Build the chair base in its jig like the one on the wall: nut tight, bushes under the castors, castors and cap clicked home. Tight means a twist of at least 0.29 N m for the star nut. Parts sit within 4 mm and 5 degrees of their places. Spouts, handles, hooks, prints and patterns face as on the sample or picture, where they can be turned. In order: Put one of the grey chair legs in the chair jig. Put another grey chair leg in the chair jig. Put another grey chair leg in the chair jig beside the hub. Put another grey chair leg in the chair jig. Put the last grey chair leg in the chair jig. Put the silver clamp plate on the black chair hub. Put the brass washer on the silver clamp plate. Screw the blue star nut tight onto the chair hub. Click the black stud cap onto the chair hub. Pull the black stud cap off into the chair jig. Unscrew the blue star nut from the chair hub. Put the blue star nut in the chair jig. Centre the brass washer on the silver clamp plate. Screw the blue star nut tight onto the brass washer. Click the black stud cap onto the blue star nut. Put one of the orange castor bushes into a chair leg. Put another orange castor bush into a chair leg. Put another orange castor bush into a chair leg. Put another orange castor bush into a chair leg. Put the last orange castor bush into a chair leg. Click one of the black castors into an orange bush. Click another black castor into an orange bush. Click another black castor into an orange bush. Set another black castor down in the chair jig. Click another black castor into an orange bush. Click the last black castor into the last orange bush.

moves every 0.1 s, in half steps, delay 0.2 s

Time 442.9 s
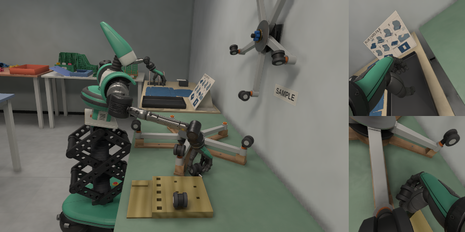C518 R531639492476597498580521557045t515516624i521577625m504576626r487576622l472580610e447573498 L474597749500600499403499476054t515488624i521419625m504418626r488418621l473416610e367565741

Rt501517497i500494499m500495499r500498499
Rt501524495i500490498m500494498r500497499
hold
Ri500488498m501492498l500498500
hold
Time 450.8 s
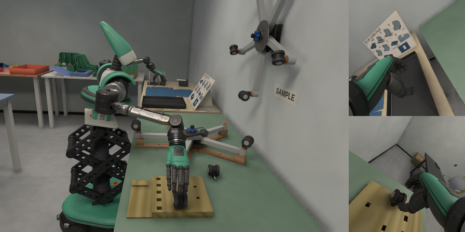C518 R512620426502599484506484402056t515511625i521582625m504582625r487583622l472585610e433569496 L474597749500600499403499476054t515488624i521419625m504418626r488418621l473416610e367564741

R501550498502498501500
R501542498
R499528498
R500512500
hold
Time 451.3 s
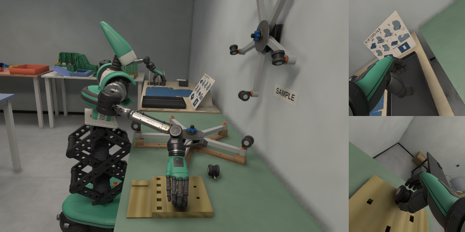C518 R512630425501599485508485401053t515513625i521581625m504581625r487582622l473584610e435570496 L474597749500600499403499476054t515488624i521419625m504418626r488418621l473416610e367564741

R500500500
hold
Rt500502500i500497500m500497500r500497500l500499500
Rt500505500i500495500m500495500r500495500l500497500
Ri500495500m500495500r500495500
Rt499500500i500495500m500495500r500495500l500497500
Ri500495500m499500500r500495500l500497500
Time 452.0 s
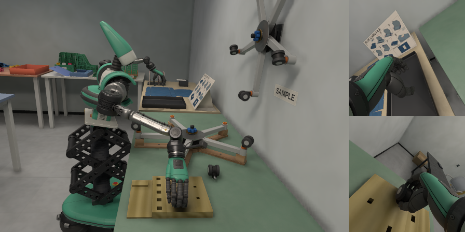C518 R512631425501599485508485401049t516514625i521578625m504578625r487579622l473582610e435570496 L474597749500600499403499476054t515488624i521419625m504418626r488418621l473416610e367564741

Rt500506499i500498500m500499500r500495500l500494500
Rt501519497i500495499m500497499l500494500
Rt502529494i500490498m500493498
Rt502529493i500488497m500491497r501495499
Rt502529492i500486497m500488497l500498500
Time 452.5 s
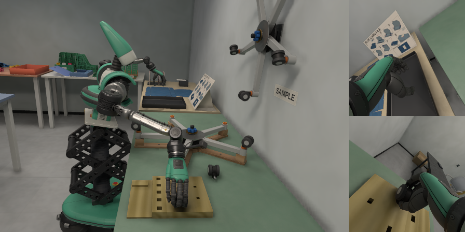C518 R512631425501599485508485401044t515517624i521574625m504577626r487573622l473574610e435570496 L474597749500600499403499476054t515488624i521418625m504418626r488418621l473416610e367564741

Rr501495499l500498500
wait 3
R500496500
R500484500
R501468502500498500500
R504450513500496500500e485502498
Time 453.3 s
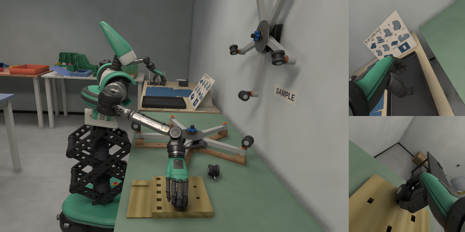C518 R512631425501599485508485401042t516517624i521573625m504577625r488571622l473572610e435570496 L474597749500600499403499476054t515488624i521418625m504418626r488418621l473416610e367564741

R511442532500492500500
R525452564499482498500
R535470590500474500500
R541482605500470500500
R542488608502468499500
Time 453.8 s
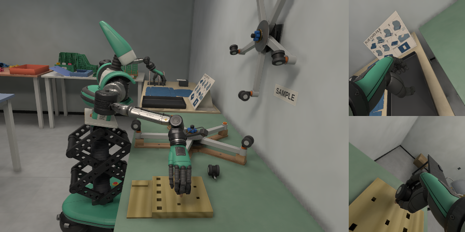C518 R515620432502599485514485402042t516518624i521573625m504577625r488571622l473572610e431570496 L474597749500600499403499476054t515488624i521419625m504418626r488418621l473416610e367564741

R542490608502466499500t500529492r500496499
R542490608502466499500
R542490608499466498500
R542490607499464498500e506506500
R542490607502464499500e508508500
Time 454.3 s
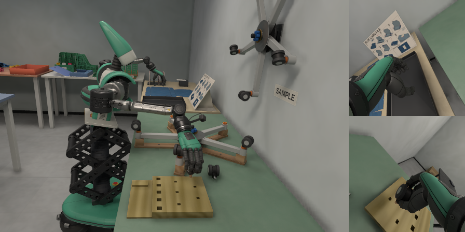C518 R525617456506599486538485409042t516518624i521573625m504577625r487570622l473572610e427568496 L474597749500600499403499476054t515488624i521419625m504418626r488418621l473416610e367564741

R542490607502462499500e515506500
R544490608502462499500e523504500
R542490607499462498500
R542490607499462498500
R542490607502462499500
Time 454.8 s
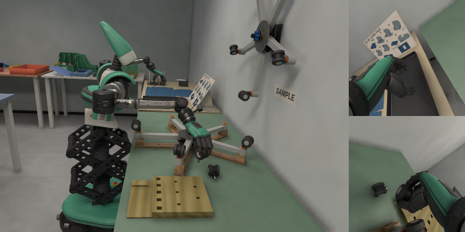C518 R537615486511599489567484428042t516518624i521573625m504577625r487569621l473572610e430569496 L474597749500600499403499476054t515488624i521419625m504418626r488418621l473416610e367564741

R544490606502460499500
R541490605499460498500
R542488607499460498500
R542488607501462498500
R544488606502462499500
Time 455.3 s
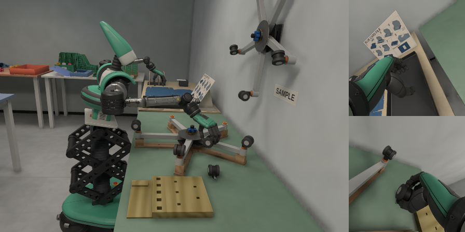C518 R549613513515599493588483455042t516518624i521573625m504577625r487569621l473572610e440570497 L474597749500600499403499476054t515488624i521418625m504418626r488418621l473416610e367564741

R541490605502460499500
R542490607499460498500
R541490605499462498500
R544488606501462498500
R543488604501462498500
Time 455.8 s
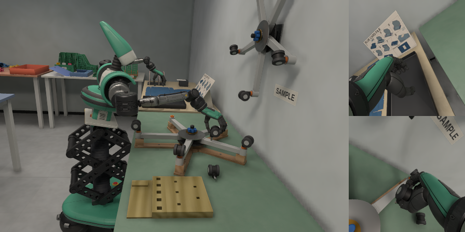C518 R560610540517598499598483487042t516518624i521573625m504577625r487569621l473572610e455571500 L474597749500600499403499476054t515488624i521418625m504418626r488418621l473416610e367564741

R543488604499464498500
R541490605499464498500
R542490607501464498500e569500551
R542488607501466498500
R544486606499466498500
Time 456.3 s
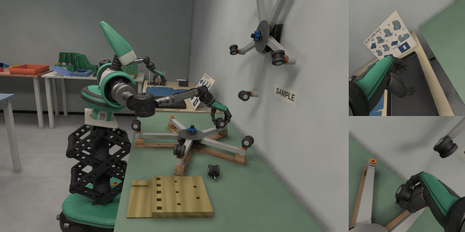C518 R571608568517598504596482520042t516518624i521573625m504577625r487569621l473572610e473574509 L474597749500600499403499476054t515488624i521419625m504418626r488418621l473416610e367564741

R541490605499468498500
R543492604501468498500
R542492602501470498500
R538498593499474498500
R531504578499478498500
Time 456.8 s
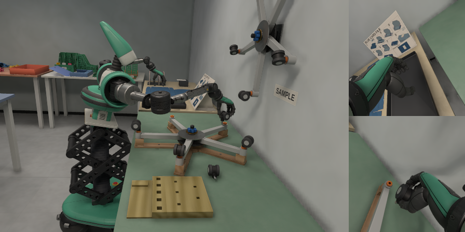C518 R583606595516598510586481548042t516518624i521573625m504577625r487569621l473572610e490574526 L474597749500600499403499476054t515488624i521419625m504418626r488418621l473416610e367564741

R519510551501486498500t500529493m501488497
R509512524502494499500
R504508507500498500500
hold
hold
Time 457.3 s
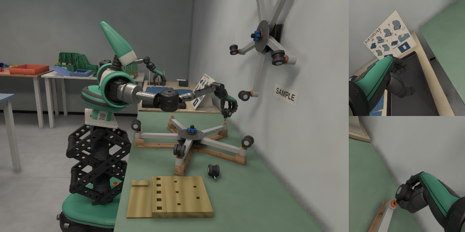C518 R590607612515598512577481561042t515518624i521573625m505577625r487569621l473572610e498576541 L474598749500600499403499476054t515488624i521418625m504418626r488418621l473416610e367564741

hold
hold
R499500498502502499500
R499502498502504499500
R499502498502506499500
R501504498
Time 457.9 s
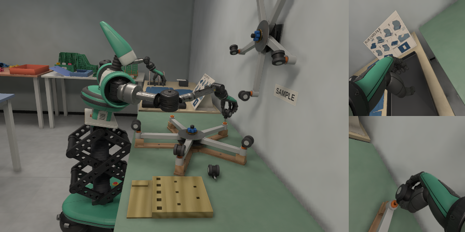C518 R590608612515598513577480561042t515518624i521573625m505577625r487569621l473572610e498576542 L474597749500600499403499476054t515488624i521419625m504418626r488418621l473416610e367564741

R501506498e499494498
R499512498500502500500t502529492i499487497
R499512498
R500512500
R500506500
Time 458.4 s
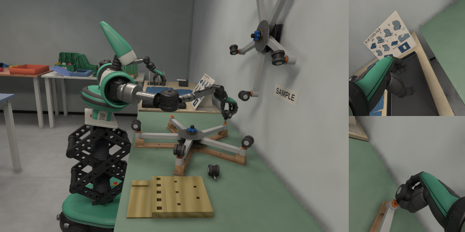C518 R590610612515598513579480559042t515518624i521573625m505577625r487569621l473572610e498575541 L474597749500600499403499476054t515488624i521418625m504418626r488418621l473416610e367564741

hold
hold
hold
R500506500t505542485i499479494m500483495r501497500
R500514500t506550479i499475492m500481494r501495499
R498522501t506552477i499472491m500478493l500499500
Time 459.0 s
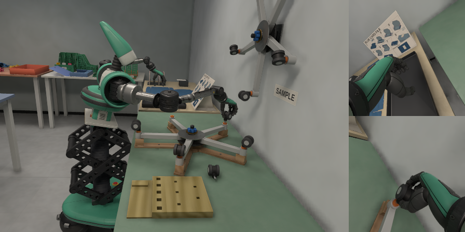C518 R590612612515598513579480558042t515518624i521573625m505577625r487569621l473572610e498576541 L474597749500600499403499476054t515488624i521418625m504418626r488418621l473416610e367564741

R498522501r501495499l500497500
R500524500t505551476
R500526500
R500532500
R501538502
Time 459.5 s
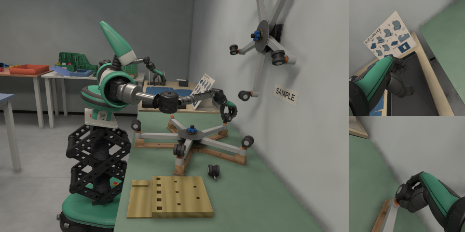C518 R590615612516598513579480558041t516519624i520573625m505577626r487568622l473569610e498578541 L474597749500600499403500476054t515488624i521419625m504418626r488418621l473416610e367564741

R501540502m500480494r501493498
hold
hold
hold
R502522499
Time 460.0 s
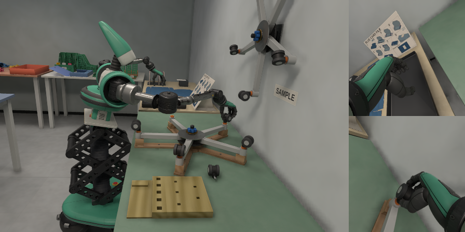C518 R590616612516598513579479558041t516520624i520574625m505579626r487567621l473569610e497578541 L473597749500600499403500476054t515488624i521419625m504418626r488418621l473416610e367564741

R502508501
R502498501
R501490502
R501490502r501496499
hold
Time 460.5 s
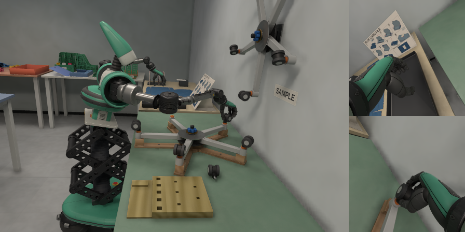C518 R590615612515598513579480558041t516520624i520574625m505578626r487566621l473569610e498578541 L474597749500600499403499476054t515488624i521419625m504418626r488418621l473416610e367564741

Rt505551476r501498500
hold
Rr501499500
R502494499r500501500
R504498499500502500500
R507498494500504500500
R508498493r501498499
R512498490499504498500
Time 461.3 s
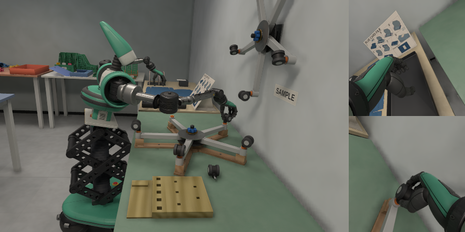C518 R590615611515598513579481558041t517520624i520574625m505578626r487566622l473569610e498578541 L474597749500600499403499476054t515488624i521418625m504418626r488418621l473416610e367564741

R511498488
R512498490499504498500t504551476m500480495r500497499
R510498491
R507498494502502499500
R504498499502500499500r501500500
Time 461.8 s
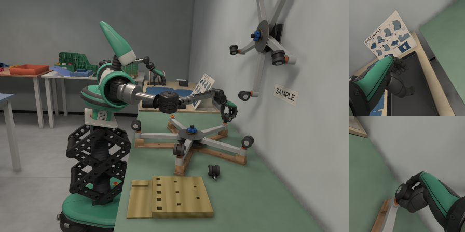C518 R591615611515598512580481557041t517519624i520573625m505578626r487565621l473569610e498578541 L474597749500600499403500476054t515488624i521418625m504418626r488418621l473416610e367564741

hold
R504498499
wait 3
R505498496
R507498494
R510498491500504500500
R511498488
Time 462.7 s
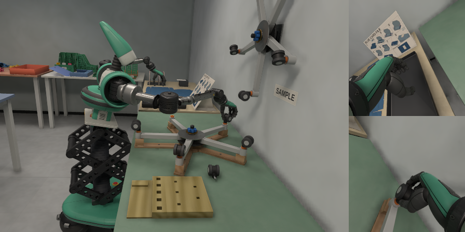C518 R591615611515598513580480557041t517519624i520573625m505578626r488565621l473569610e498578541 L474597749500600499403500476054t515488624i521419625m504418626r488418621l473416610e367564741

R513498488499506498500
R513498486
hold
hold
R503498497500500500500
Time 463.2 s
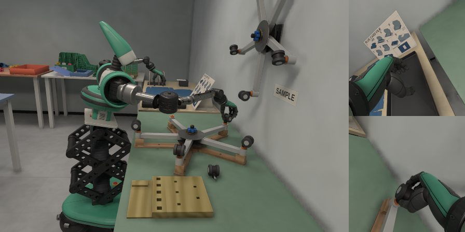C518 R591615611515598513581480556041t517519624i521573625m505578626r488565621l473569610e498578541 L474597749500600499403500476054t515488624i521419625m504418626r488418621l473416610e367564741

R499498504500496500500
hold
R499498502
hold
hold
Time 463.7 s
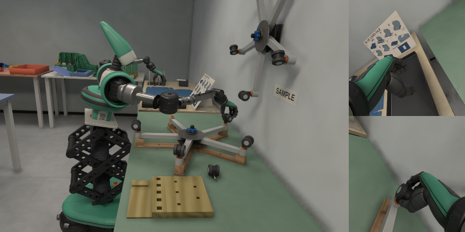C518 R591615610515598513580480557041t517520624i520573625m505578626r488565621l473569610e498578541 L474597749500600499403499476054t515488624i521418625m504418626r488418621l473416610e367564741

hold
Rt502540485i500478494m500485496
Rt500515497i500492499m500495499
Rt500499500i500501500m500501500r500501500l500501500
Rt500499500i500501500m500501500r500502500l500502500
Rt500499500i500502500m500502500r500503500l500503500
Rt500499500i500502500m500502500r500504500l500503500
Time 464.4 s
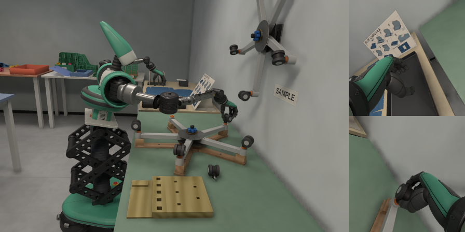C518 R591615611515598513580480557045t517517624i520575626m505579626r487565621l473569610e498578541 L474597749500600499403499476054t515488624i521419625m504418626r488418621l473416610e367564741

Rt500496499i500505500m500505500r500509500l500507500
Rt499491499i500508499m500507499r501513501l500512500
Rt498494500i500505500m500504499r501516501
R500500500t498499500i501501500m499500499r501514500
Rm499496500r500505500
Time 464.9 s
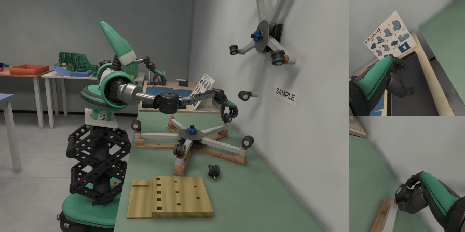C518 R591615611515598513580480557058t517510624i520582625m505586626r488576621l472581610e498578541 L474597749500600499403499476054t515488624i521419625m504418626r488418621l473416610e367564741

Rt500503500m500496500r499499500
R499498498m500497500r499496500
R498482499
R492464494r500499500e497480490
R473446472499504502500
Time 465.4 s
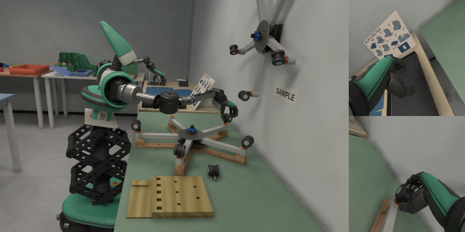C518 R591615611515598513580480557055t515512624i521582626m504582625r487583621l473584610e498578541 L474597749500600499403499476054t515488624i521419625m504418626r488418621l473416610e367564741

R449442446495506506500
R431450427495508506500
R421466417496508507500
R418478413495508510500
R418484413495510510500
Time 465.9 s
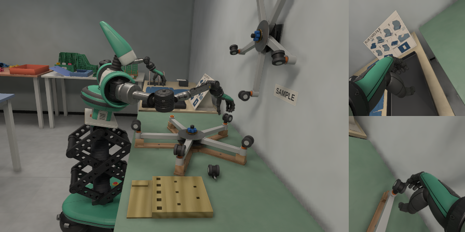C518 R580603600513599510583484554054t515512624i521582626m504582625r487582621l473584610e492573530 L474597749500600499403499476054t515488624i521418625m504418626r488418621l473416610e367564741

R416486414495510510500
R416488412495510510500
R416486412495508510500
R416486414495508510500
R425488422494508508500
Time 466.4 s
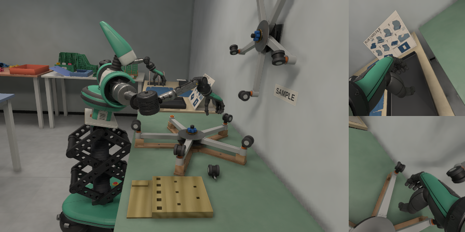C518 R559599578507600505588491547054t515512624i521582626m504582625r487582621l473584610e475572511 L474597749500600499403499476054t515488624i521419625m504418626r488418621l473416610e367564741

R437490433494506508500
R455494453496504507500
R471496471
R486498487499502502500
L500500500
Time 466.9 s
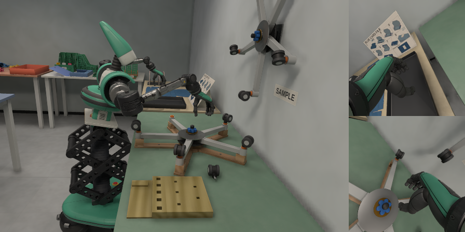C518 R542596562502600501591498542054t515512624i521582626m504582625r487582621l473584610e457570501 L474597749500600499403499476054t515488624i521419625m504418626r488418621l473416610e367564741

hold
hold
hold
B500499494
B499497484
B499495471
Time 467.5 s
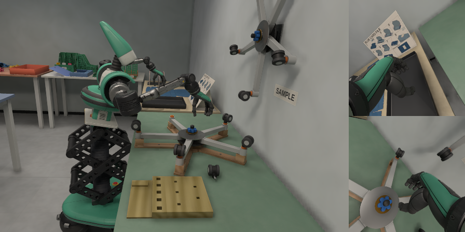C518 R541596561501600500591499542054t515512624i521582626m504582625r487582621l473584610e455570500 L474597749500600499403499476054t515488624i521419625m504418626r488418621l473416610e367564741

B498493460
B497491449
B496489440
B496488431
B496487425
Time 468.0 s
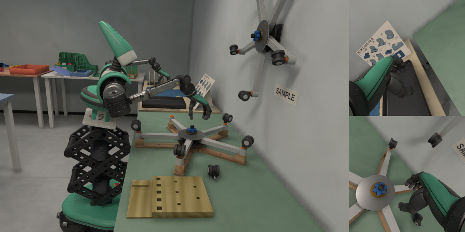C518 R536596546501600500594499533054t515512624i521582626m504582625r487582621l473584610e442570491 L486598739500600499401499485054t515488624i521419625m504418626r488418621l473416610e381564741

R499500498 B496486420
B495486418
B495486416
B495486417
B496486420
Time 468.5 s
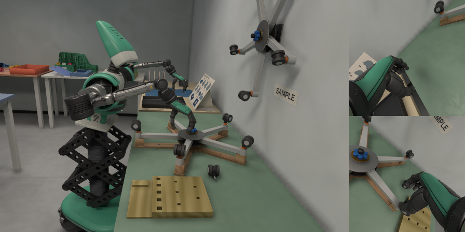C518 R510596500501600500600499505054t515512624i521582626m504582625r487582621l473584610e407570476 L517598700499600499401499513054t515488624i521418625m504418626r488418621l473416610e415564733

B496487425
B496488431
B497489439
B497491449
B498493459
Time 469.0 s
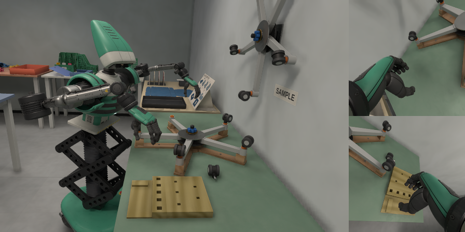C518 R477596468501600500598499480054t515512624i521582626m504582625r487582621l473584610e368570471 L534597660499600499407499538054t515488624i521418625m504418626r488418621l473416610e446564716

B498495470
B499497482
hold
hold
hold
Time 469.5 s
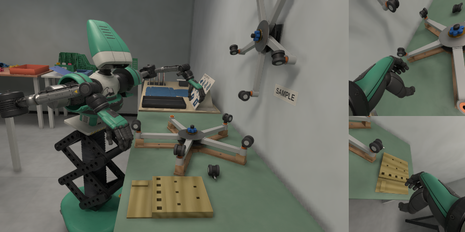C518 R453596453501600499594499465054t515512624i521582626m504582625r487582621l473584610e349570472 L539597633499600499415499552054t515488624i521419625m504418626r488418621l473416610e459564704

hold
hold
L501502483498498501500
L504506463494496502500
L508512433488492503500
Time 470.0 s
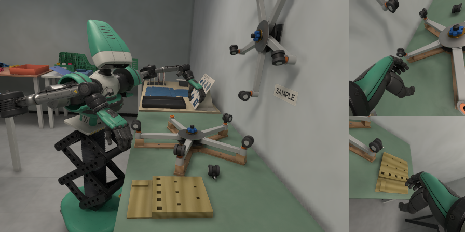C518 R453596453501600499593499464054t515512624i521582626m504582625r487582621l473584610e349570472 L540597634499600499415499552054t515488624i521419625m504418626r488418621l473416610e459564704

L511516409485490505500
L512520392482488503500
L511520388480488504500
L511520388480488504500
L511520388481488506500
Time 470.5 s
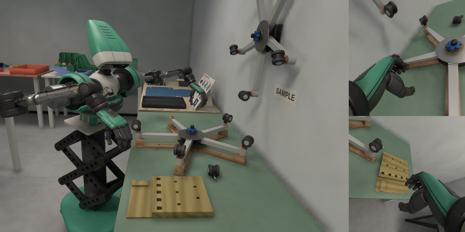C518 R453596453501600499593499464054t515512624i521582626m504582625r487582621l473584610e349570472 L541600618496600491412501547054t515488624i521419625m504418626r488418621l473416610e471575698

L513520388481486506500
L512520386480486504500e549542427
L510520386480486504500e542536429
L511520388480488504500
L511522388478488504500
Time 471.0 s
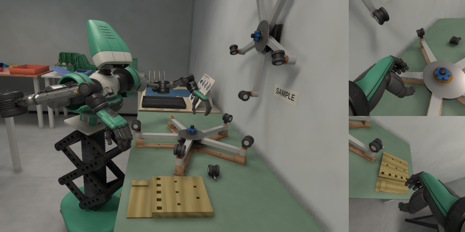C518 R453596453501600499593499464054t515512624i521582626m504582625r487582621l473584610e349570472 L544606586494596472406504535054t515488624i521419625m504418626r488418621l473416610e487589680

L513522388478486504500
L511522388480486504500
L511520388480486504500
L511522388480486504500
L513522388480486504500
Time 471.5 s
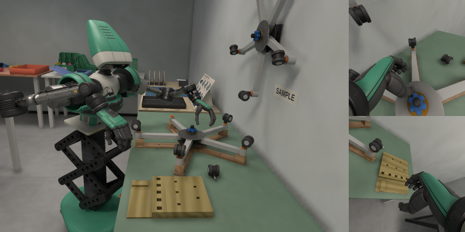C518 R453596453501600499593499464054t515512624i521582626m504582625r487582621l473584610e349570472 L546610559493590457403505524054t515488624i521419625m504418626r488418621l473416610e495598659

L513522388478486504500e501516410
L514522390478486504500e497510411
L514522390480486504500
L512524390480486504500
L511528388480486504500
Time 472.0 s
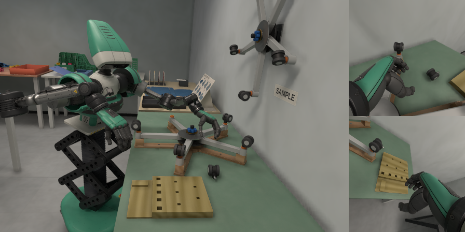C518 R453596453501600499593499464054t515512624i521582626m504582625r487582621l473584610e349570472 L549616526496580440401503511054t515488624i521419625m504418626r488418621l473416610e496603635

L513534394480488504500
L511540409484490503500
L509546431488490501500
L507542460
L505532488496496499500
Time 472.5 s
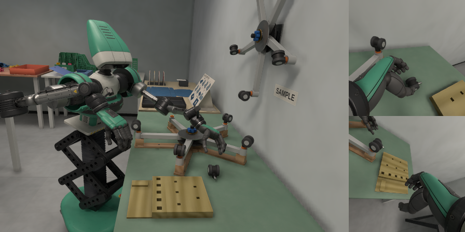C518 R453596453501600499593499464054t515512624i521582626m504582625r487582621l473584610e349570472 L551623498499569428400500501054t515488624i521419625m504418626r488418621l473416610e489603610

L505518503
hold
hold
hold
hold
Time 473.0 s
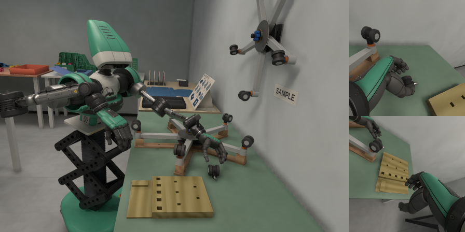C518 R453596453501600499593499465054t515512624i521582626m504582625r487582621l473584610e349570472 L552630493501566425400499498054t515488624i521419625m504418626r488418621l473416610e486603604

hold
hold
L501498502
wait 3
L498512501
L498526501
L496544501
L498548501
L498542501e495506497
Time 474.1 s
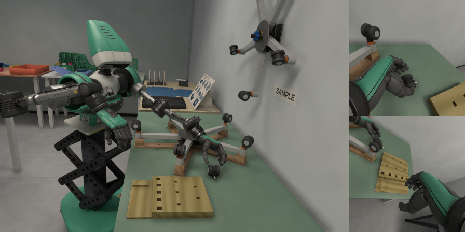C518 R453596453501600499593499464054t515512624i521582626m504582625r487582621l473584610e349570472 L552633493501566425400499498054t515488624i521419625m504418626r488418621l473416610e485604604

L500526500
L501512502
hold
hold
L500502500l498500500
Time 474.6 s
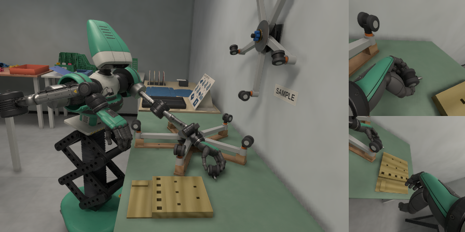C518 R453596453501600499593499464054t515512624i521582626m504582625r487582621l473584610e349570472 L552641493501566425400500498054t515488624i521419625m504418626r488418621l474416609e484606603

Lt500497500i500503500m500503499r500503500l498502500
Lt500495500i500505500m500505499r500505500l498504500
Lt500495500i500505500m500505500r500505500l498505500
Lt500496500i500505500m500504500r500505500l498505500
L500500500500500500500t500496500i500505500m500504500r500505500l498505500
Lt500501500i500501500m500501500r500505500l498506500
Lt501491499i500504500m500502500l498506500
